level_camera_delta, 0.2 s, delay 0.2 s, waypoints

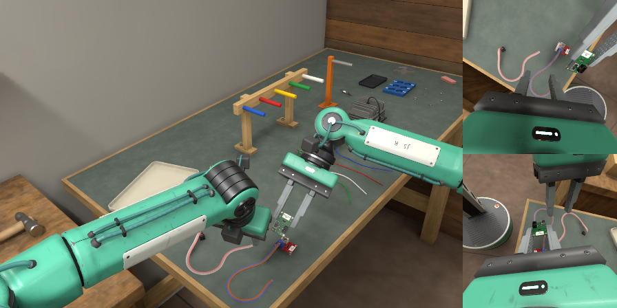R 74 569 637, -51 69 -52, -84 -29 45, 29. L -12 587 611, 8 90 43, 93 9 -36, 40. Camera 698, -4 54 84, 100 7 0

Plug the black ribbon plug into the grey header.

R495459526562505505471 L425518582466455492500
